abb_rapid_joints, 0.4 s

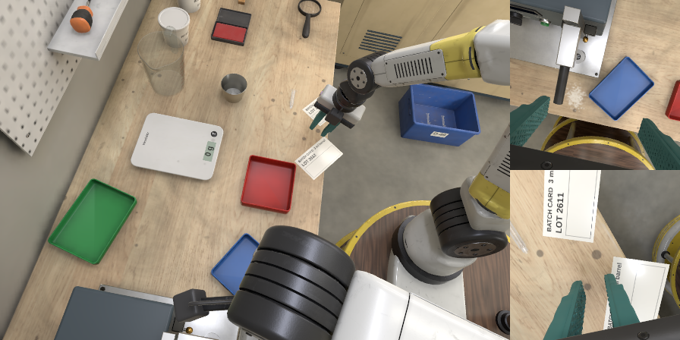R joints -6 8 -49 131 7 28 59, 388 -409 58, 15 -5 -99, -94 30 -16, 26. L joints -17 8 -2 86 -9 88 16, 509 101 342, 0 0 -100, 0 -100 0, 110. Camera 557 133 863, -2 -42 -91, -98 -17 10
T_ROB_R: MoveAbsJ [-6.3,8.4,-49.0,131.3,7.2,28.5,59.5], vmax, fine, tool0;
T_ROB_R: g_MoveTo 26.0;
T_ROB_L: MoveAbsJ [-16.9,7.9,-1.6,86.3,-8.6,88.2,15.7], vmax, fine, tool0;
T_ROB_L: g_MoveTo 110.0;

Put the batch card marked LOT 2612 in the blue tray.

T_ROB_R: MoveAbsJ [5.8,5.5,-42.0,133.6,19.1,26.4,26.0], vmax, fine, tool0;
